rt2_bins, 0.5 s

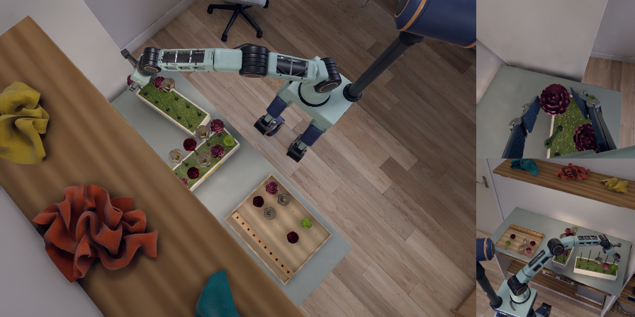R 541 -616 212, 25 -52 -82, -90 -43 0, 69. Base. Camera 647 80 1260, -13 -12 -98, -66 75 0

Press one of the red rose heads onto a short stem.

0 128 128 128 128 128 128 125 128 128 128
